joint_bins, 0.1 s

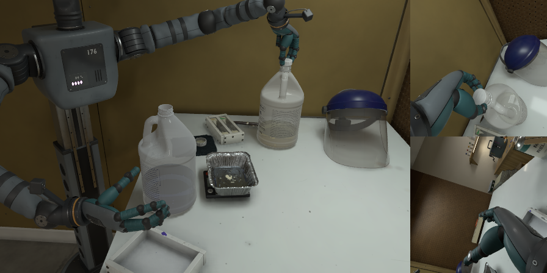R joints 62 45 -95 75 -119 -41 -58, 572 -92 209, 15 93 34, 98 -11 -15, 96, tips 15 -13 123, 21 106 124, 4 106 125, -13 107 122, -28 104 102. L joints 119 68 -100 62 52 -108 79, 399 584 315, -3 1 -100, 17 -99 -1, 35, tips 15 -22 124, 24 -71 125, 6 -73 125, -10 -43 56, -22 -42 51. Torso joints 789. Camera 1076 -379 643, -66 58 -48, 66 75 1

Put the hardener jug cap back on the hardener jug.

128 128 128 128 128 128 128 255 128 128 128 128 128 128 128 128 128 128 128 128 128 128 128 132 128 121 129 131 130 130 54 128 128 128 128 128 128 128 128 128 128 128 128 128 128 128 128
